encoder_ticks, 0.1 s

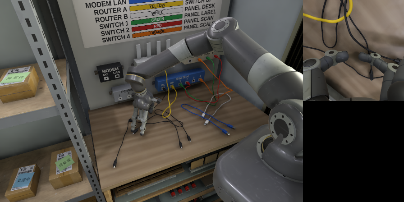R joints 27 75 57 86 -104 80 -85, 679 26 36, 4 -23 -97, -44 87 -22, 21, tips 0 -23 158, 30 125 157, 0 21 160, -30 122 159. Torso joints 880. Base. Camera 2 438 711, 68 -44 -59, -56 -82 -4
2359,2901,2691,3028,864,2963,1077,21,0,-23,158,30,125,157,0,21,160,-30,122,159,880,0,0,2048

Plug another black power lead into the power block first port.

2360,2891,2700,3025,880,2968,1065,21,0,-23,158,30,125,157,0,21,160,-30,126,156,880,0,0,2048
